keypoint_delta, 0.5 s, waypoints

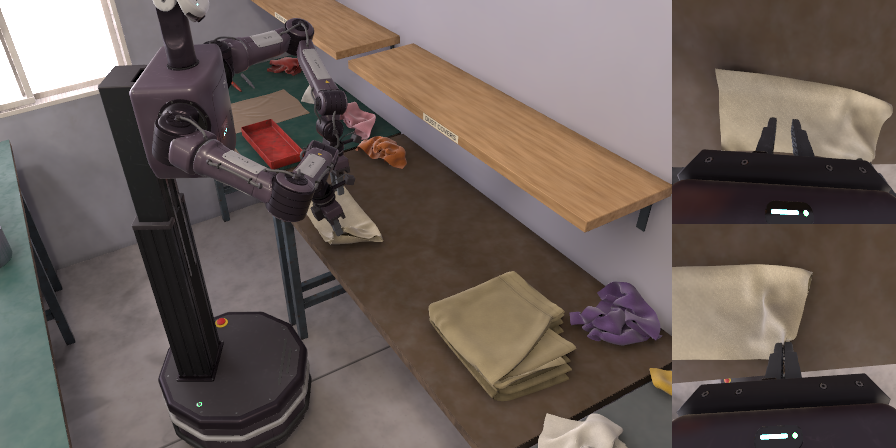R -70 1116 1478, 23 97 9, 45 -2 -89, 2. L -66 1099 1668, 6 100 -8, 45 -10 -89, 21. Base. Camera 1176, -4 59 80, 100 7 0

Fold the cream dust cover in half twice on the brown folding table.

R498507490508498504504499512 L555496432490503494481500513 B500500500
